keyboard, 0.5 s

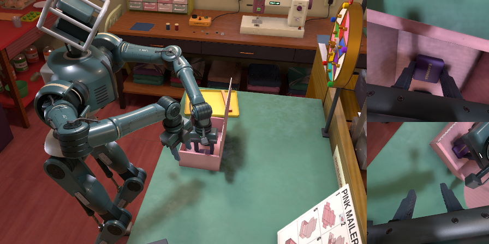R -7 826 928, 21 97 10, 65 -21 73, 50. L 81 969 1078, 7 100 0, -98 7 21, 49. Base. Camera 1848, 0 60 80, 100 1 0

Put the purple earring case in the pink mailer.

L> z11
